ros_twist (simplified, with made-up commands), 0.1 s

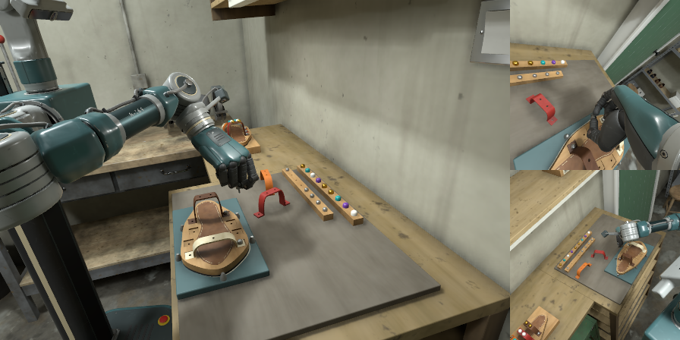R 516 -217 118, 7 4 -100, 76 -65 3, 1, tips 17 34 107, 19 55 108, 6 45 63, -10 42 56, -22 41 51. Base. Camera 559 -780 415, -1 91 -41, 100 -3 -8

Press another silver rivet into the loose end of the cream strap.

twist: {linear: {x: -0.123, y: -0.124, z: 0.017}, angular: {x: 0.11, y: -0.10, z: -0.69}}
gripper: {position: 0.000}
thumb: {thumb_x: 0.000, thumb_y: 0.000, thumb_z: 0.000}
index: {index_x: 0.000, index_y: 0.000, index_z: 0.000}
middle: {middle_x: 0.000, middle_y: 0.000, middle_z: 0.000}
ring: {ring_x: 0.000, ring_y: 0.000, ring_z: 0.000}
little: {little_x: 0.000, little_y: 0.000, little_z: 0.000}
cmd_vel: {linear: {x: 0.000, y: 0.000}, angular: {z: 0.00}}
